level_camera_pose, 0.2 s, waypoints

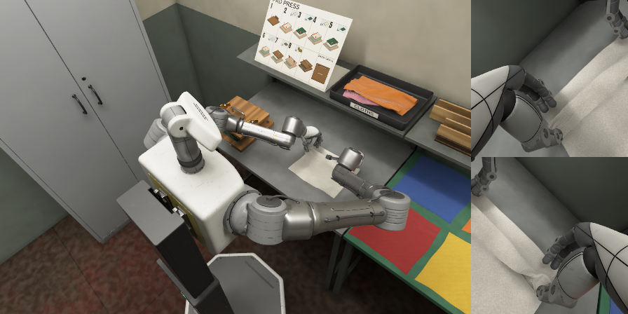R 355 1228 905, 0 100 0, 54 0 84, 36, tips 14 25 134, 26 77 135, 7 77 136, -11 43 71. L 210 1229 1055, 0 100 0, -85 0 -53, 36, tips 14 -24 134, 25 -76 135, 7 -77 135, -11 -43 71. Base. Camera 2050, -10 76 64, 99 14 0
R589807476500600500554500584036t500500500i500500500m500500500r500500500 L552807514500600500415500447036t500500500i500500500m500500500r500500500 B500500500

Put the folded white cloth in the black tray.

R589803477500600500554500584036t500499500 L553804514500600500415500447036i501500501
